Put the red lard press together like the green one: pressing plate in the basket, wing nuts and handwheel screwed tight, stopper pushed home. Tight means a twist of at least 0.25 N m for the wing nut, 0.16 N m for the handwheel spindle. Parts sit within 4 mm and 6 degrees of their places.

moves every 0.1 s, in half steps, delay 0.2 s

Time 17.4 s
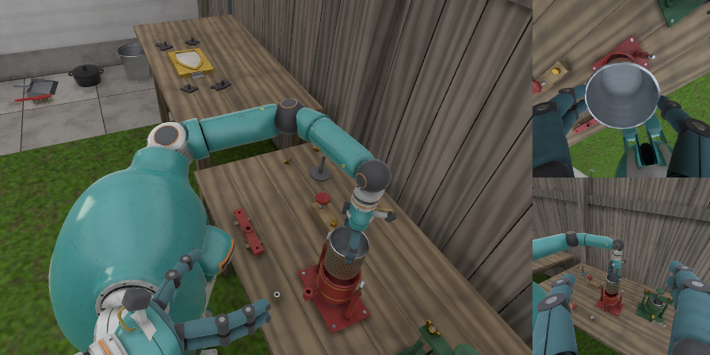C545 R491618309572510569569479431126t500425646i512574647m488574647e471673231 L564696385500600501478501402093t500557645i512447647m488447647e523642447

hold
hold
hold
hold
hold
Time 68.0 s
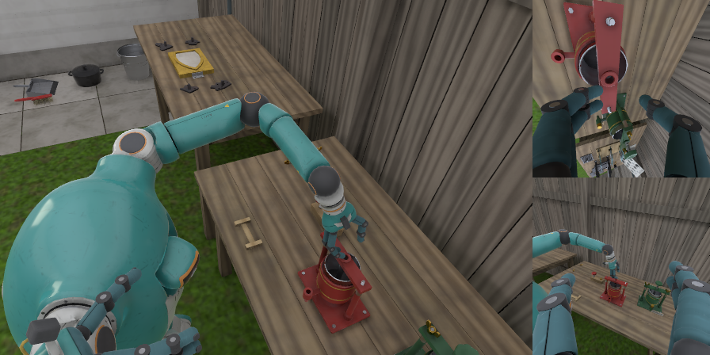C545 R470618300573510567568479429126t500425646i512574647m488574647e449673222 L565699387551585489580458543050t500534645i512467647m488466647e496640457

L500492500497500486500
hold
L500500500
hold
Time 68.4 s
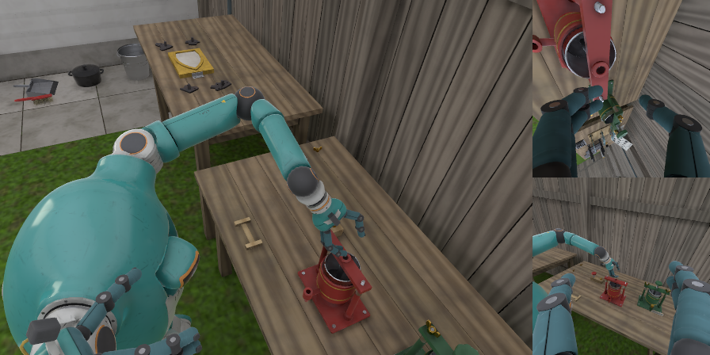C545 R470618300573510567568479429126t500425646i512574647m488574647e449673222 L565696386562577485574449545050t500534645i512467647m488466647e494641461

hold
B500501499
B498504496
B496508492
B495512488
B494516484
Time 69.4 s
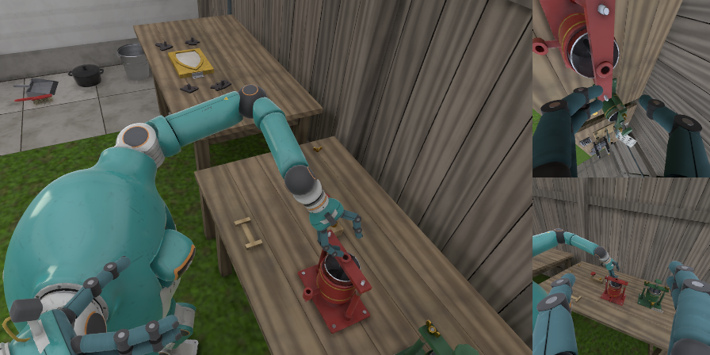C545 R463618305577510563564479426126t500425646i512574647m488574647e438673228 L562697386561577482576449540050t500534645i512467647m488466647e496641464

B487530469
B486533467
B485535465
B485537462
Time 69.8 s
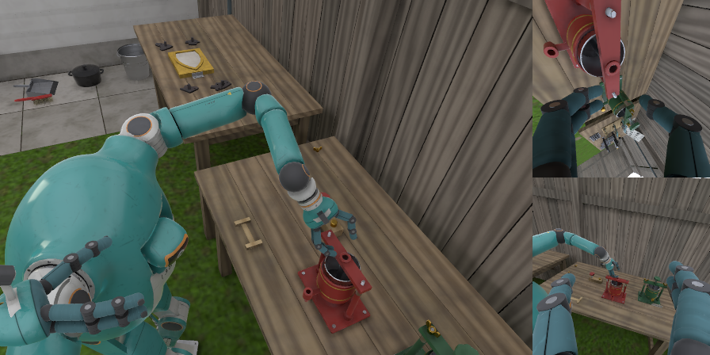C545 R452618313582510556557479420126t500425646i512574647m488574647e421673238 L558696385559577477579449533050t500534645i512467647m488466647e499641468

B485538461
B484539460
B483539460
B483539460
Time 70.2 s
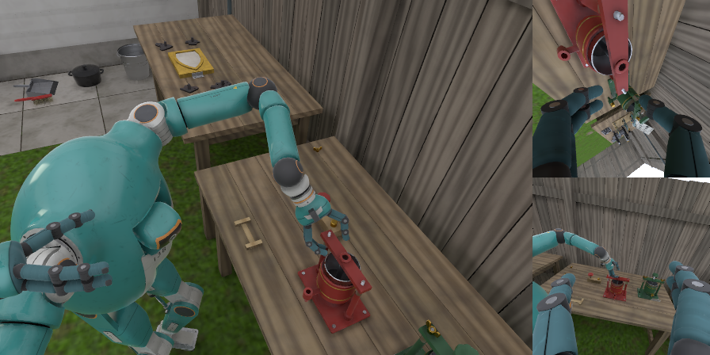C545 R439618326588510546547479414126t500425646i512574647m488574647e400673254 L553696385556577470583449524050t500534645i512467647m488466647e503641474

B484539460
B484539460
B484539461
B485537462
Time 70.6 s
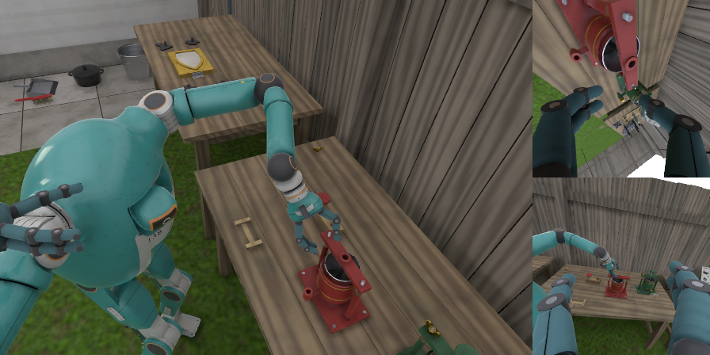C545 R425618342594510534535479409126t500425646i512574647m488574647e375673279 L546696386552577463585449512050t500534645i512467647m488466647e510641482

B486535464
B486533466
B486531468
B488529471
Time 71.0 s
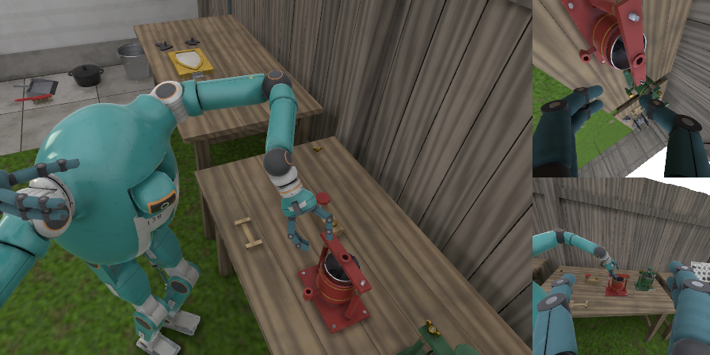C545 R416618357597510523525479405126t500425646i512574647m488574647e360673300 L541696387547577457586449503050t500534645i512467647m488466647e516641486

B489526474
B490522477
B492519480
B493516484
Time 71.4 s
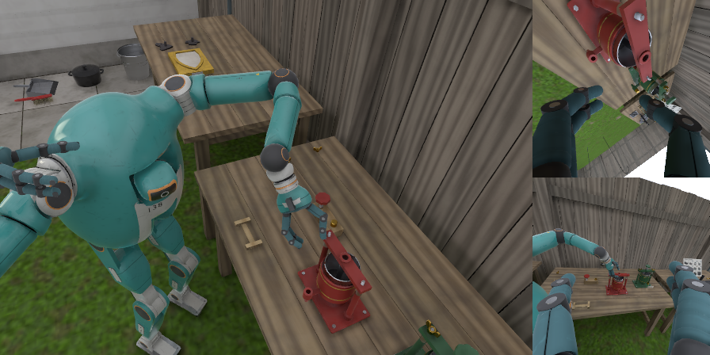C545 R411618368598510516518479404126t500425646i512574647m488574647e352673313 L538696388544577454586449497050t500534645i512467647m488466647e519641489

B494512487
B496509491
B498505495
hold
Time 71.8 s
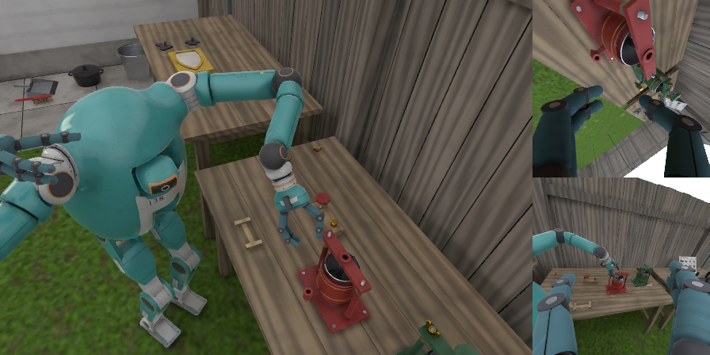C545 R408618375599510511513479403126t500425646i512574647m488574647e345673324 L536696389542577452586449493050t500534645i512467647m488466647e522641490

hold
hold
hold
hold
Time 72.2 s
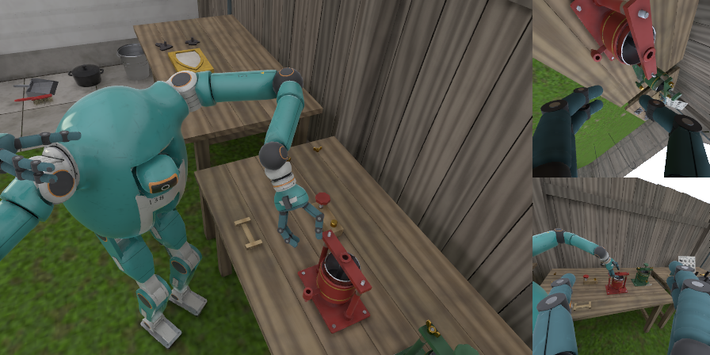C545 R408618374599510511513479403126t500425646i512574647m488574647e345673325 L536696389541577452586449492050t500534645i512467647m488466647e523641490

L503504514503502500500t500495500i500505500m500506500
L505508530506504500500
L510516556508508497500t500495500i500505500
L515524583514510494500t500495500i500505500m500506500
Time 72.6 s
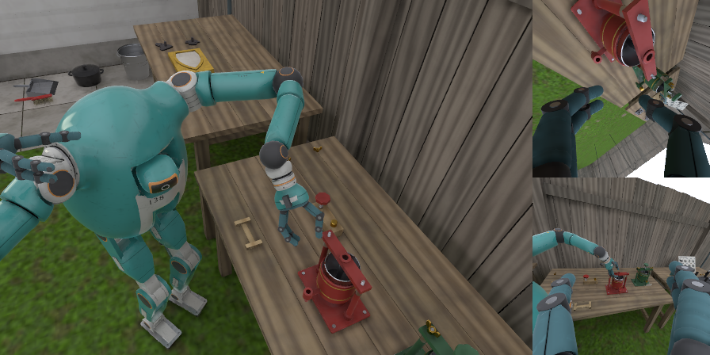C545 R408618374599510511513479403126t500425646i512574647m488574647e345673325 L536697392541578452585449490044t500531646i512470647m488470647e523641493

L520532604518512490500t500495500i500505500m500505500e493494581
L520534613521514487500t500496499i500504499m500504499e487492590
L521534618522514482500t500486496i500511497m500512497e481492587
L522536620525512479500t500496499i500503499m500504499
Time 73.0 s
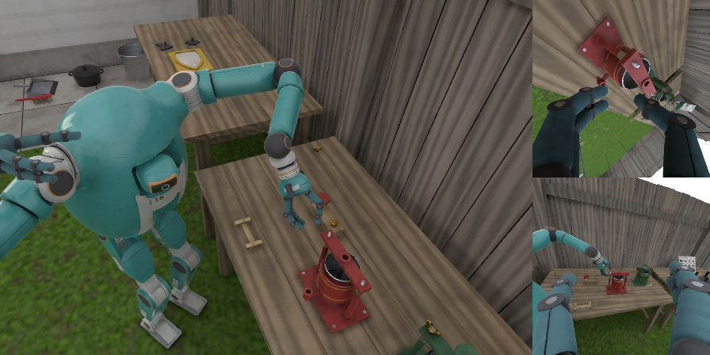C545 R408618375599510511513479403126t500425646i512574647m488574647e345673325 L541703413543580458580445476033t500526645i512475647m488475647e522640510

L522534620526512478500t500490497i500508498m500509498
L522536620529510478500t500506502i500496502m500495501
L521536618529510478500m500495501
L521536618529510481500e465496563
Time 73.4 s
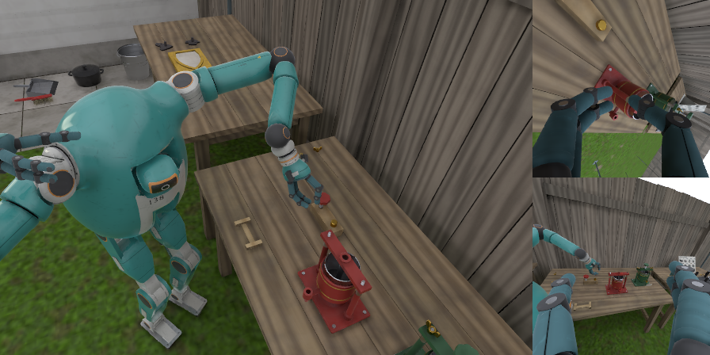C545 R408618375599510511513479403126t500425646i512574647m488574647e345673325 L545710436551579467569439461018t500517643i512481645m488482645e518640524

L522536620531510485500
L521534618534510488500
L522538620534510490500
L523536618532510492500
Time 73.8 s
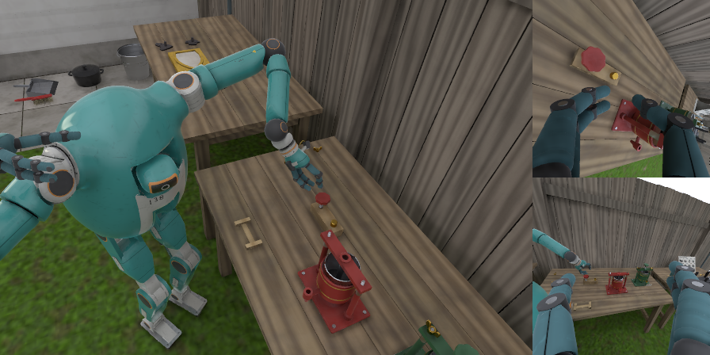C545 R408618375599510511513479403126t500425646i512574647m488574647e345673325 L550718462560578480557441442030t500524645i512477647m488477646e511640539

L522536620532510495500
L522536620534510499500
L523536618533510503500
L523536618529512508500
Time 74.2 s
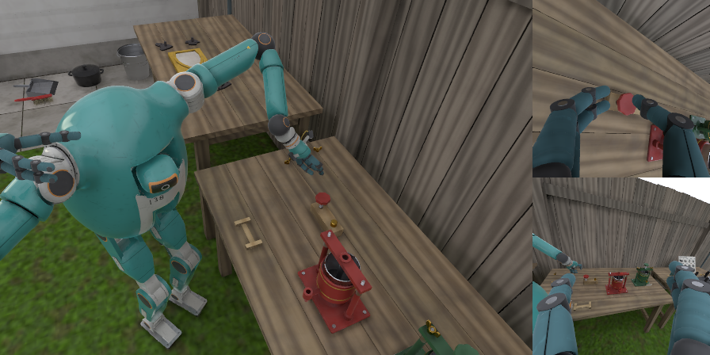C545 R408618375599510511513479403126t500425646i512574647m488574647e345673325 L556725488563577494548455425030t500524645i512477647m488477646e502640551

L522536620526514516500
L523536618523514522500
L523534615518516528500
L523534612512516534500
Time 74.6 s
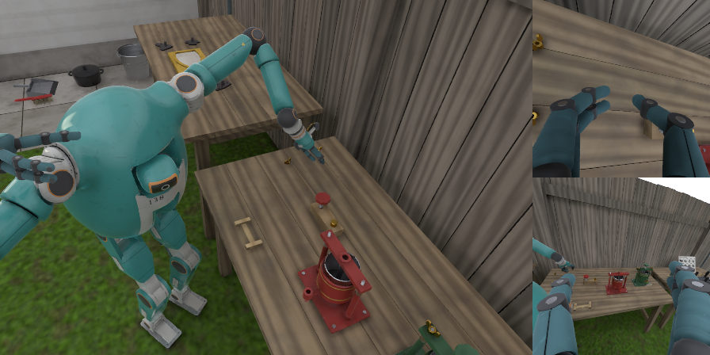C545 R408618375599510511513479403126t500425646i512574647m488574647e345673325 L561733514556582505543475413030t500524645i512477647m488477646e495638558

L521528600508516535500
L518526589504516537500
L518526583500516535500
L518526577497516535500
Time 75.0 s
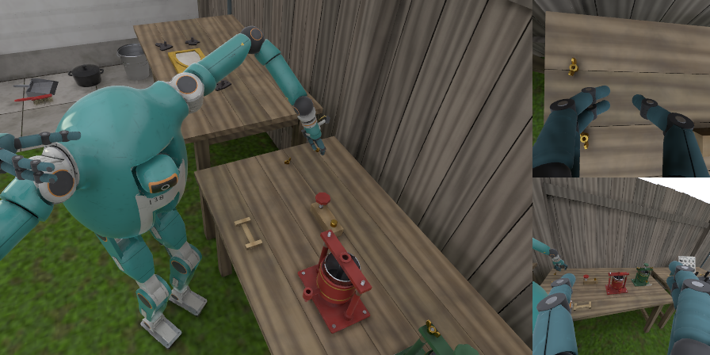C545 R408618375599510511513479403126t500425646i512574647m488574647e345673325 L566740537536593507537493407030t500524645i512477647m488477646e493638559

L516524573495516534500
L516524567495514534500
L515524560497512527500
L513522551496510519500e540558463
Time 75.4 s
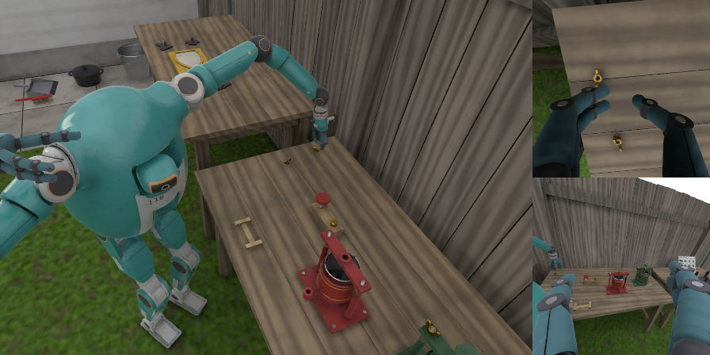C545 R408618375599510511513479403126t500425646i512574647m488574647e345673325 L569746554511599503527500404030t500524645i512477647m488477646e500644554

L508522532499506510500e526544472
L503522511e514526485
L500516503
hold
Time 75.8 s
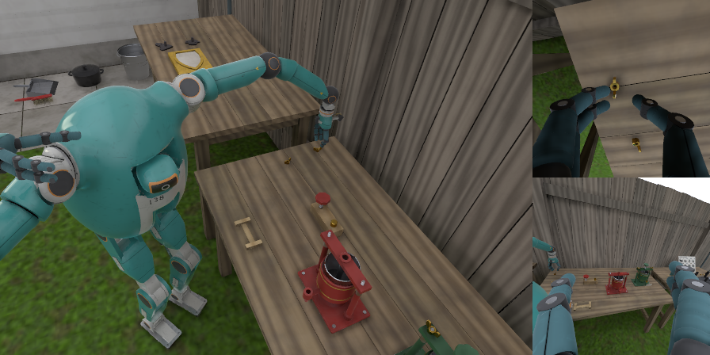C545 R408618375599510511513479403126t500425646i512574647m488574647e345673325 L571751562499600500522501402030t500524645i512477647m488477646e508656547

hold
hold
L500500500
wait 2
L499510504
L496524510
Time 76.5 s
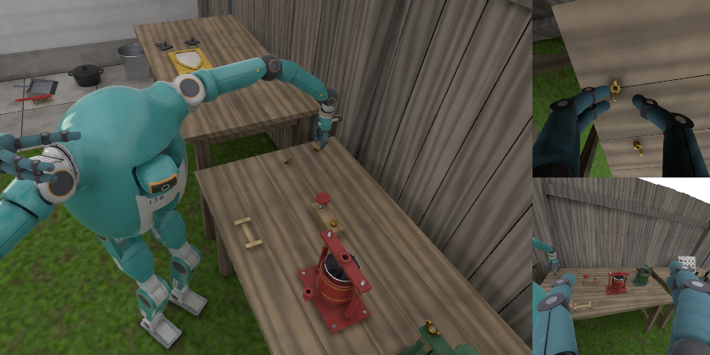C545 R408618375599510511513479403126t500425646i512574647m488574647e345673325 L571752562499600501522501402030t500524645i512477647m488477646e509657546

L496536510500498500500
L497542509
L499538504
L499530501
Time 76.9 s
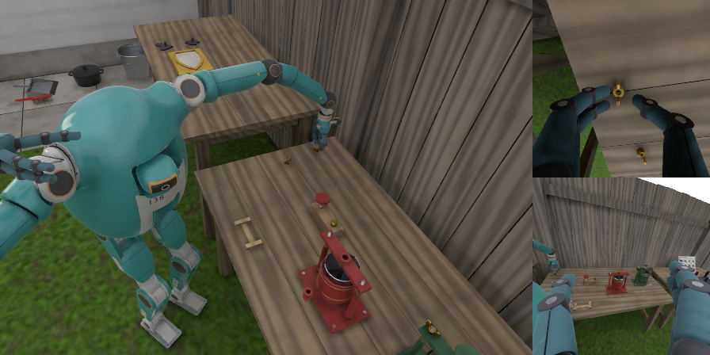C545 R408618375599510511513479403126t500425646i512574647m488574647e345673325 L571758564499600501523501403030t500524645i512477647m488477646e509661546

L500516500
hold
hold
Lt500496500i500505500m500504500
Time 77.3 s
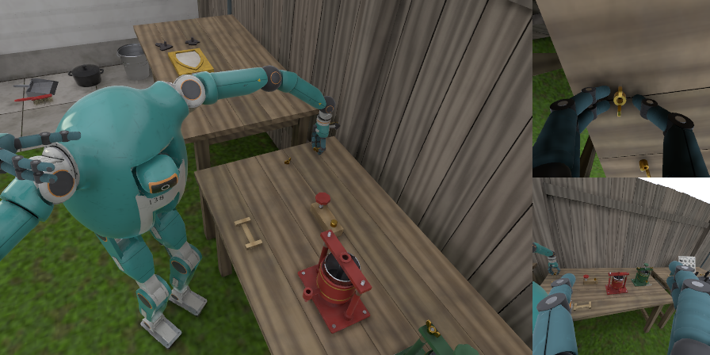C545 R408618375599510511513479403126t500425646i512574647m488574647e345673325 L570763565499600501523501403030t500524645i512477647m488477646e510667544

hold
Lt500496500i500505500m500504500
Lt500496500i500506500m500504500
Lt500496500i500505500m500504500
Lt500496500i500505500m500504500
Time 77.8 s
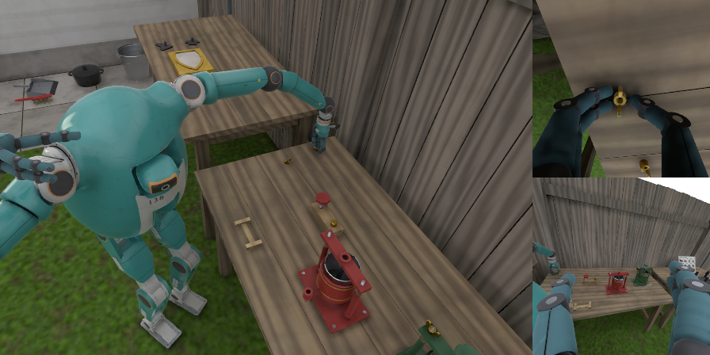C545 R408618375599510511513479403126t500425646i512574647m488574647e345673325 L570763565499600501523501403022t500520645i512481647m488480646e510667544

Lt500496500i500506500m500504500
Lt500496500i500506500m500504500
Lt500496500i500506500m500504500
Lt500501500i500506499m500504500
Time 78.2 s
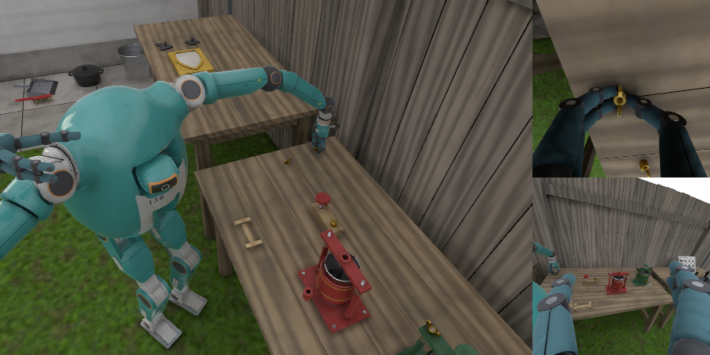C545 R408618375599510511513479403126t500425646i512574647m488574647e345673325 L570763565499600501523501403012t500515645i512487647m488485646e510666544

Lt500498499i500503499m500501500
Lt500493497i500505497m500504498
Lt500487495i500507497m500507497
Lt500486494i500509496m500508496
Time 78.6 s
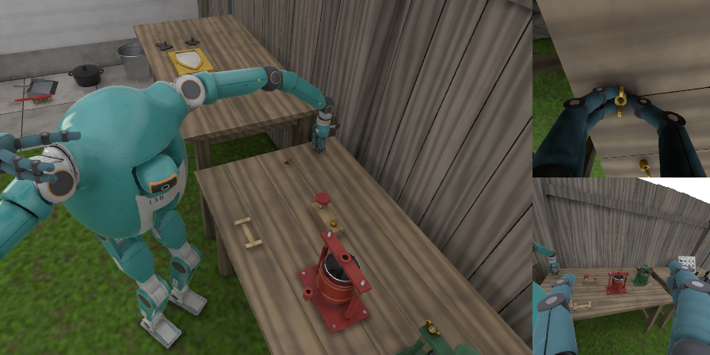C545 R408618375599510511513479403126t500425646i512574647m488574647e345673325 L570763565499600501523501403010t500515645i512490647m488487647e510666544

L499498499m500508497
L498490493t500489495i500509496m500509496
L495480482500498500500
L487470455500492500500
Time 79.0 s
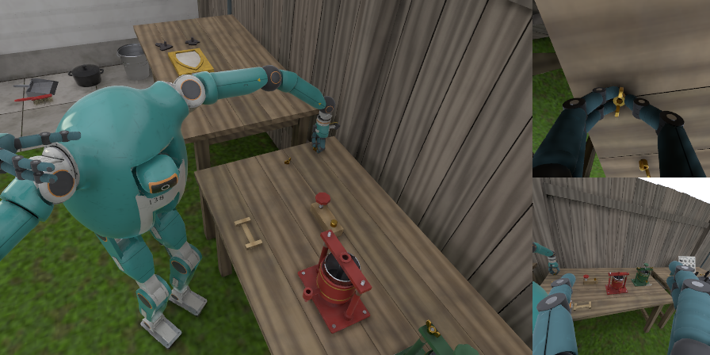C545 R408618375599510511513479403126t500425646i512574647m488574647e345673325 L570762564499600501522501403007t500512644i512490646m488487646e510665544

L477460426500490500500
L466452402500486500500
L461448389500484500500
L460448380500484500500
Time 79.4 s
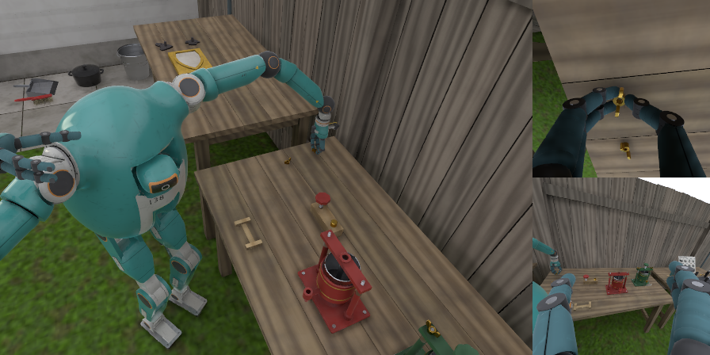C545 R408618375599510511513479403126t500425646i512574647m488574647e345673325 L566756553499600501528501404007t500512644i512490646m488487646e508655547

L461448378500484500500
Re500500500 L460450380499482501500e492468500
L458450381499482501500e496474493
L458450378499484501500e504482490
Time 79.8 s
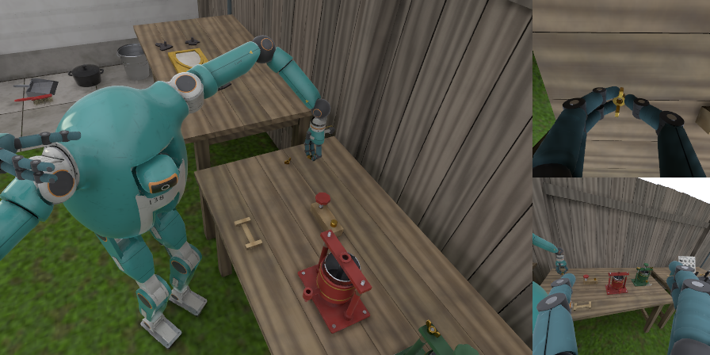C545 R408618375599510511513479403126t500425646i512574647m488574647e345673325 L558744527500600501539501408007t500512644i512490646m488487646e503642551

L460450380499484501500e514488483
L460450380499482501500e523486472
L460450380501482501500
L460450380501482501500
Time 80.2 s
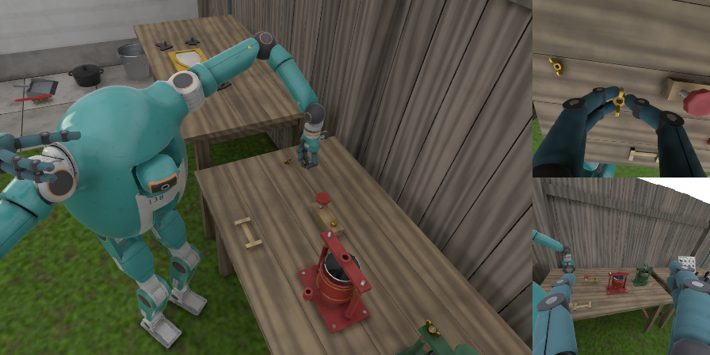C545 R408618375599510511513479403126t500425646i512574647m488574647e345673325 L547732498500600501552501414007t500512644i512490646m488487646e504637547

L461450381499482501500
L458452381499484501500e535482437
L460450380500484500500e536478424
L460450380500482500500e533476418
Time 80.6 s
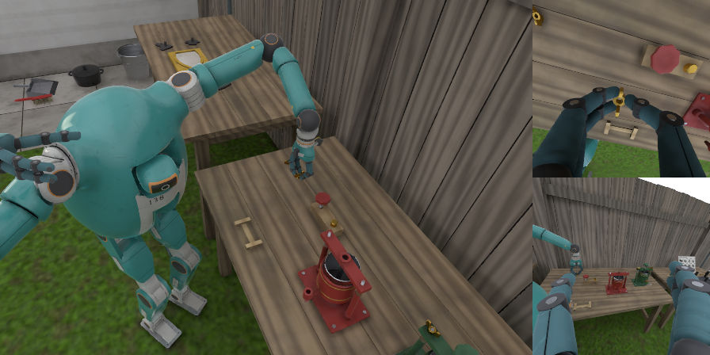C545 R408618375599510511513479403126t500425646i512574647m488574647e345673325 L539723476499600501561501421007t500512644i512490646m488487646e510635539

L460450380499482501500e530480413
L460450380499484501500e524476404
L461450381499484501500
L461454389500484500500
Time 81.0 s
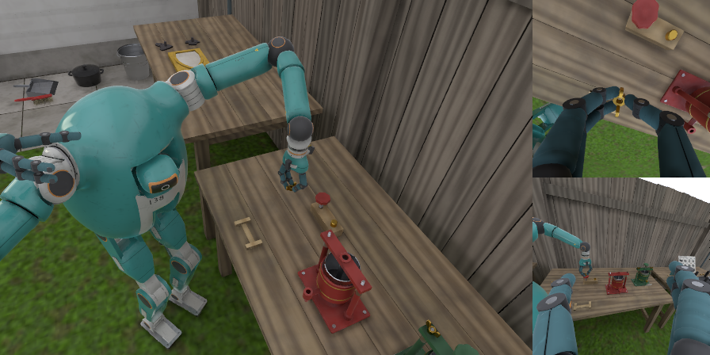C545 R408618375599510511513479403126t500425646i512574647m488574647e345673325 L529711446499600501571502430007t500512644i512490646m488487646e518629516

L466462402500486500500
L478472430499490499500
L486482457
L492492482499498501500
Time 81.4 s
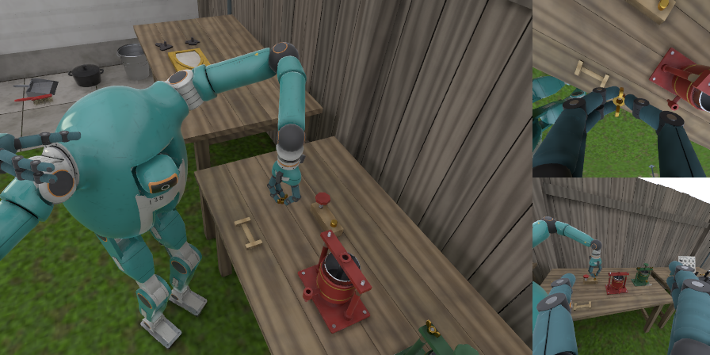C545 R408618374599510511513479403126t500425646i512574647m488574647e345673325 L522703427499600502577502437007t500512644i512490646m488487646e519626500

hold
hold
L501500501
hold
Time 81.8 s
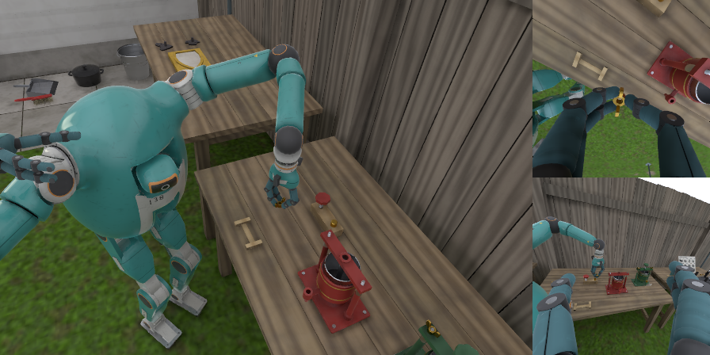C545 R408618375599510511513479403126t500425646i512574647m488574647e345673325 L520701423499600501578501438007t500512644i512490646m488487646e518625496

hold
Lt500490496i500508497m500510496 B501499501
B505495505
B510490511
B515485517
B520480523
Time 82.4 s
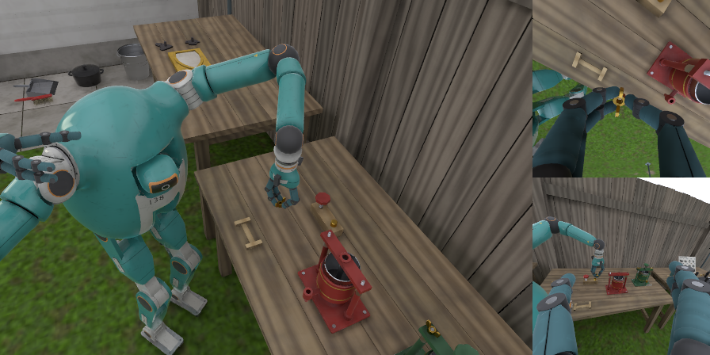C545 R409618374599510511513479403126t500425646i512574647m488574647e346673324 L521701424499600501579501438007t500513644i512490646m488487646e518625495

B525476528
B529473532
B533470535
B535468538
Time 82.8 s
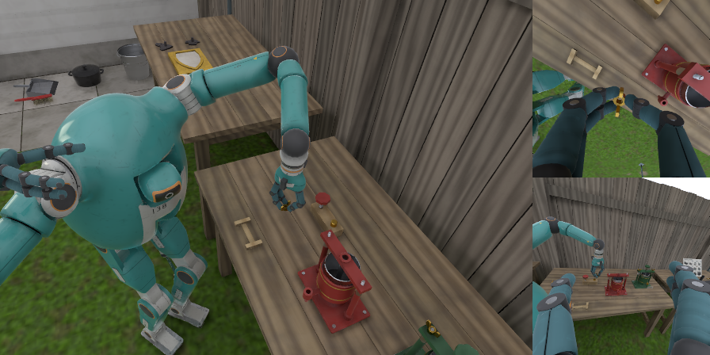C545 R416618363598510518519479404126t500425646i512574647m488574647e357673309 L525701420499600501583501444007t500513644i512490646m488487646e518625492

B537466540
B538465541
B539464542
B538465542
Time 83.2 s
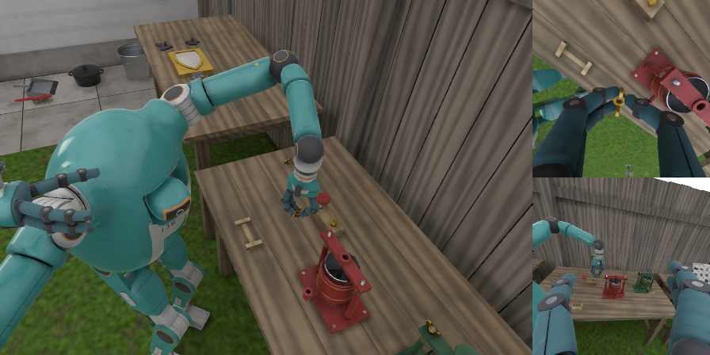C545 R435618343595510530532479407126t500425646i512574647m488574647e385673279 L535701414499600501589501455007t500513644i512490646m488487646e519625483

B537466541
B535468538
B532470535
B529473532
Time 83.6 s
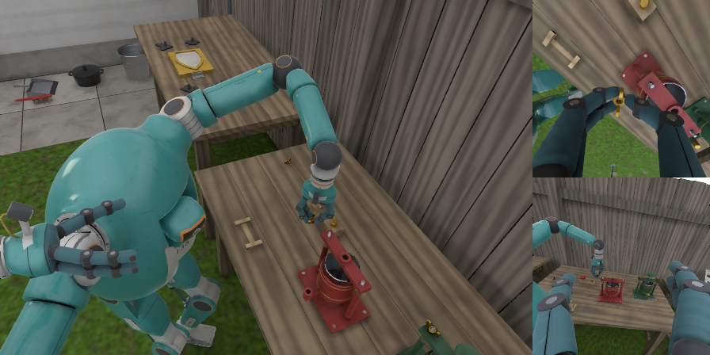C545 R452618328591510541542479411126t500425646i512574647m488574647e406673262 L544701409499600501594501465007t500513644i512490646m488487646e520625478

B525476528
B521480523
B516485518
B510490512
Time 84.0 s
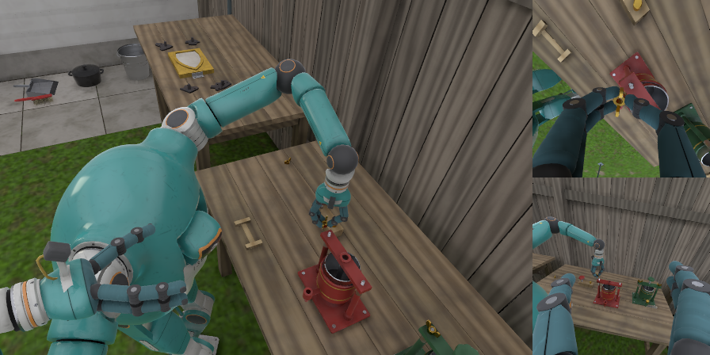C545 R469618317586510549550479416126t500425646i512574647m488574647e430673246 L552701406499600501597501474007t500513644i512490646m488487646e522625472

B505495506
hold
hold
hold
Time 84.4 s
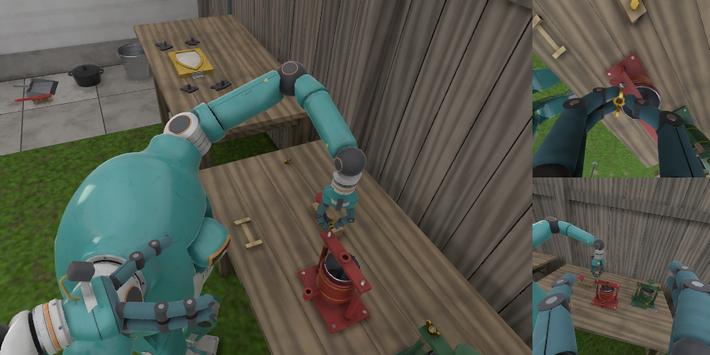C545 R476619313584510553554479418126t500425646i512574647m488574647e440673241 L556701405499600501598502478007t500513644i512490646m488487646e523625470

hold
hold
L506504503500500503500
L509510505499500507500
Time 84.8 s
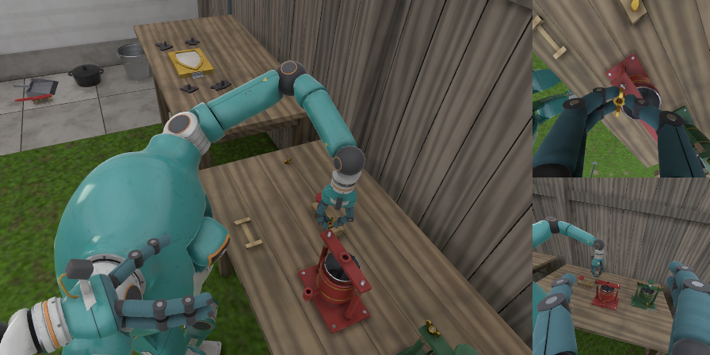C545 R475618313585510553553479418126t500425646i512574647m488574647e440673241 L556701406499600500598501478007t500513644i512490646m488487646e523625470

L507518504
L501522501
L500526500
L500526500
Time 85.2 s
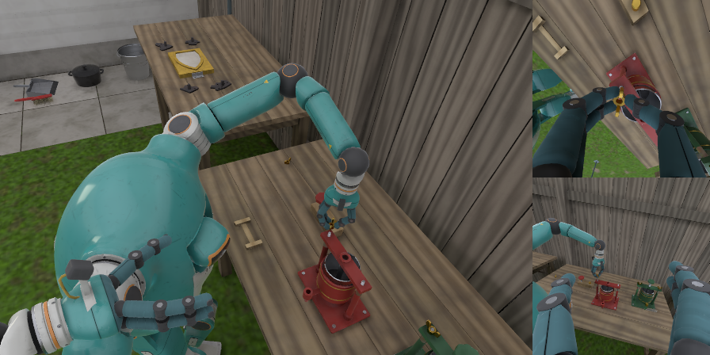C545 R476618313585510553553479418126t500425646i512574647m488574647e440673241 L557704406495600500597505478007t500513644i512490646m488487646e524628470

L500522500
L500520500
L500516500
L500512500500508500500
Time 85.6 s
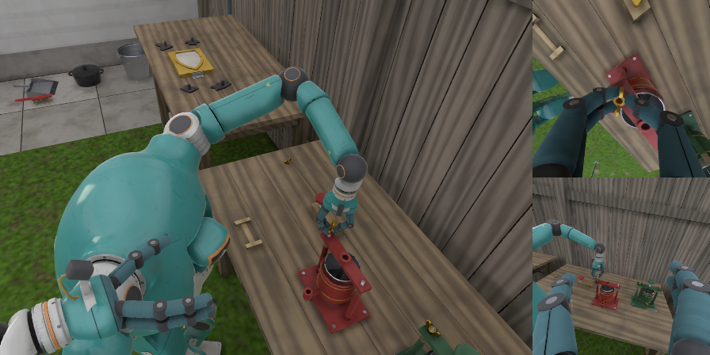C545 R475618313585510553553479418126t500425646i512574647m488574647e440673241 L557709406495600500597504478007t500513644i512490646m488487646e525630469

L500508500500544500500
L499504499500584500500
L499500499500604500500e504508498
L499500499499600499500
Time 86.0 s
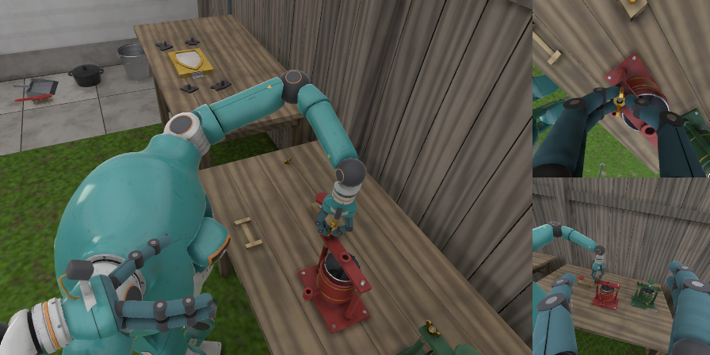C545 R475618313585510553553479418126t500425646i512574647m488574647e440673241 L557711406495600501594504465007t500513645i512491646m488487646e525631469

L499500499499564499500
L499500501500524500500
hold
hold
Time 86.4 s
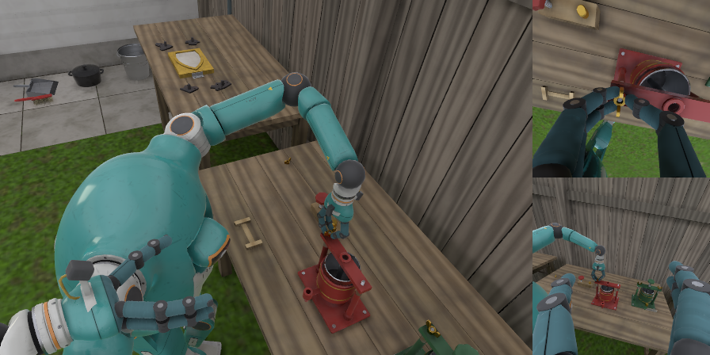C545 R476618313585510553553479418126t500425646i512574647m488574647e440673241 L557711406497600502553503415007t500513645i512491646m488488646e526633469

L499500501500504500500t500491497i500505498m500508497
L499500501500508500500t500497499i500502499m500503499
L499500501500502500500t500501500i500499500m500499500
L497498503499494499500t500502500i500498500m500498500
